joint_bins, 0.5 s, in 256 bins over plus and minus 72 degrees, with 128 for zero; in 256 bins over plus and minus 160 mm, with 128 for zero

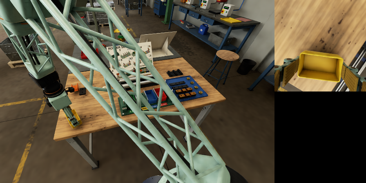R joints -41 42 108 0 30 -73, 593 487 59, 0 0 -100, -91 -41 0, 108. Torso joints 166. Base. Head -15 45. Camera 58 189 738, 68 -18 -71, -26 -97 0

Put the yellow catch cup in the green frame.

139 116 137 128 130 125 144 128 128 128 128 128 128
